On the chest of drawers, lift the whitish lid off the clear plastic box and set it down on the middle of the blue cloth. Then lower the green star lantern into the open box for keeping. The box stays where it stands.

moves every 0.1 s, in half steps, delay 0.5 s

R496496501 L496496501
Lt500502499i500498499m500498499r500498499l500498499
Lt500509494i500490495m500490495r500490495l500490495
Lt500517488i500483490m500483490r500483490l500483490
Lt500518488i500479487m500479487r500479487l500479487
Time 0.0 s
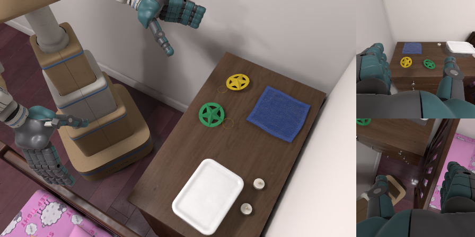C561 R408715342543590490476501403156t500404681i543593684m514593684r486593684l457593684e334693407 L493715450580529447445497416156t500597680i543407683m514407683r486407683l457407683e391692553

Lt500521485i500481487m500481487r500481487l500481487
Lt500515488
hold
Li500497498m500497498r500497498l500497498
Lt500499500i500499499m500499499r500499499l500499499
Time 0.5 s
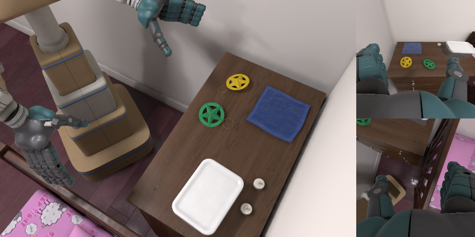C561 R408715342543590490476501403156t500404681i543593684m514593684r486593684l457593684e334693407 L492715450580529447445497416156t500606674i543394677m514394677r486394677l457394677e390692553

R510490499497494497500 L506496484t500496503i500505502m500505502r500505502l500505502
R529476494492486492500 L517492458499502498500t500495504
R549460488484476486500 L527486426499504498500t500495504i500506503m500506503r500506503l500506503
R563448487479470483500 L533478401500506500500t500495504i500505503m500505503r500505503l500505503
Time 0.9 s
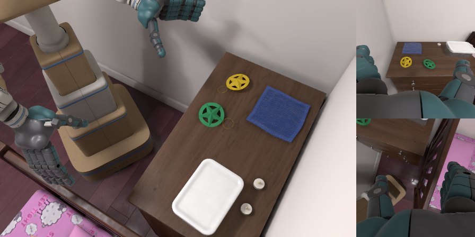C561 R408715342543590490476501403156t500404681i543593684m514593684r486593684l457593684e334693407 L492715450580529447445497416156t500622662i543379666m514379666r486379666l457379666e390692553

R569438487476466482500 L535472388502510499500t500499501i500501501m500501501r500501501l500501501
R571430488474466480500 L535464386502514499500t500494504i500503502m500503502r500503502l500503502
R568426491471466479500 L533456389502516499500t500500499i500501500m500501500r500501500l500501500
R567422496471468479500 L532450391504518499500t500495504i500503502m500503502r500503502l500503502
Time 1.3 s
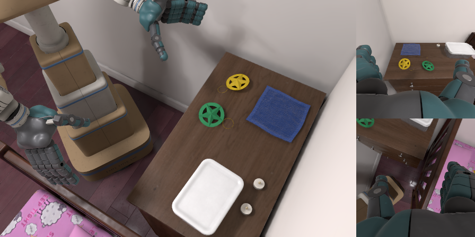C561 R414711341549587489486495401156t500404681i543593684m514593684r486593684l457593684e336691405 L496714442579529446444498417156t500618665i543385669m514385669r486385669l457385669e396697547

R565420496471468479500 L532444393504522499500t500501501i500501501m500501501r500501501l500501501
R565418496469470480500 L531438396504526499500t500501500
R562416499469472478500 L532432400506528498500t500493504i500504502m500504502r500504502l500504502
R561414502469472478500 L532426406506532498500t500499500i500500499m500500499r500500499l500500499
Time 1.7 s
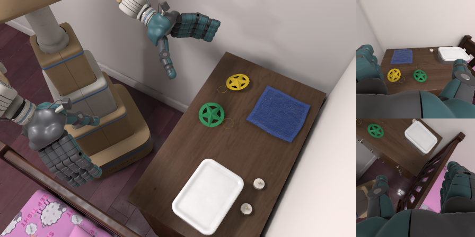C561 R430697337562577487509476403156t500404681i543593684m514593684r486593684l457593684e341686401 L504707417574529440437499422156t500615667i543388671m514388671r486388671l457388671e415704529

R557412503467474478500 L531418410508536498500i500499500m500499500r500499500l500499500
R555408505467474478500 L531410417508540498500i500498499m500498499r500498499l500498499
R552404508466476476500 L530404421510544497500
R551402511464478477500 L532400429512546497500
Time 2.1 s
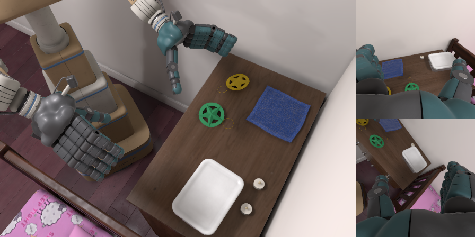C561 R446680336576564487525453416156t500404681i543593684m514593684r486593684l457593684e346681397 L511695393563530429425502434156t500614669i543390672m514390672r486390672l457390672e440702515

R547402514464480477500 L532394437512548497500
R546398514462480477500 L533388447512548497500
R544398515462482477500 L537384454512546497500
R540394516462484475500 L542382459512544497500
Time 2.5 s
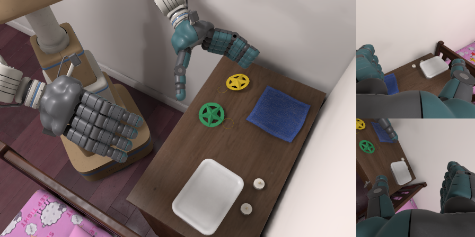C561 R458664337586551489531432433156t500404681i543593684m514593684r486593684l457593684e350676394 L517680376545533417411506454156t500613669i543389672m514389672r486389672l457389672e461692507

R536394519464486475500 L532382466510544497500
R533394520464486475500 L511384474506546498500
R526402520466490476500 L491396484501542498500
R519418517472494481500 L477414494496532499500
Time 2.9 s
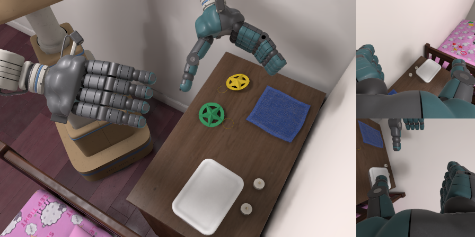C561 R469643339594533491527412460156t500404681i543593684m514593684r486593684l457593684e355669391 L525658362515541410401511488156t500614668i543389672m514389672r486389672l457389672e484670495

R510448514482496488500 L478446502496520499500
R500476508 L489474505
hold
hold
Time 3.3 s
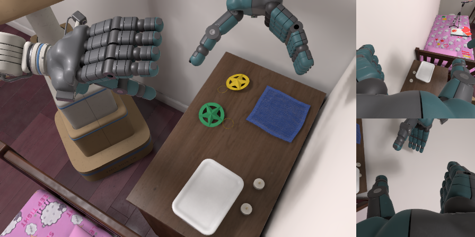C561 R478620342599514495514402489156t500404681i543593684m514593684r486593684l457593684e359662388 L530634355484546412404511524156t500614668i543389672m514389672r486389672l457389672e493644475

hold
L494496502
hold
R491494507 L491492505
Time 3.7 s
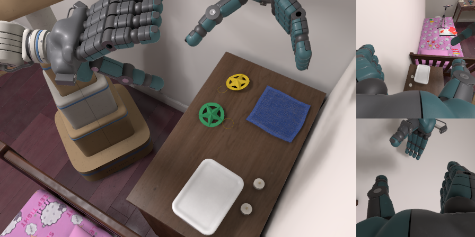C561 R481612344600507496507400500156t500404681i543593684m514593684r486593684l457593684e362657387 L527625355473544415408513536156t500614668i543389672m514389672r486389672l457389672e493633467

R490492507 L491492505
hold
hold
hold
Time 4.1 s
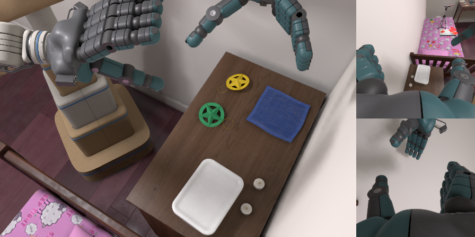C561 R481612344600507496507400500156t500404681i543593684m514593684r486593684l457593684e362658387 L527625354473544414407513536156t500614668i543389672m514389672r486389672l457389672e493633467

hold
hold
R495500504 L493500504
R495508504e503500495 L493506504e495502483
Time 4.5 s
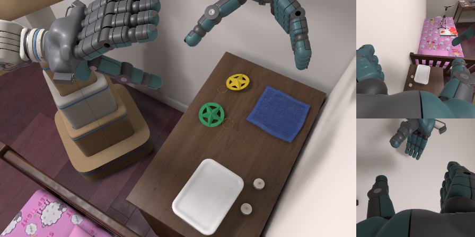C561 R480611344600507496507400500156t500404681i543593684m514593684r486593684l457593684e362658387 L527625355473544414407513535156t500614668i543389672m514389672r486389672l457389672e493633467

R495516504e505510495 L495514504e495510483
R496522501e505516495 L497522503e495516481
R496526501e505518495 L497526503e495520483
R497532503e503526495 L495532504e495526483
